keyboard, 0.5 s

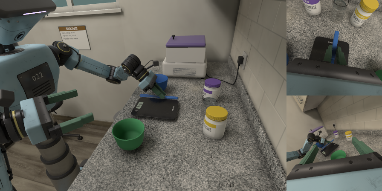R -184 227 363, 81 7 58, 57 14 -81, 110. L 60 411 695, 66 73 -19, -29 1 -96, 15. Camera 506, -4 50 86, 100 8 0

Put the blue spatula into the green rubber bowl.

L> a3 r10 s4 x15
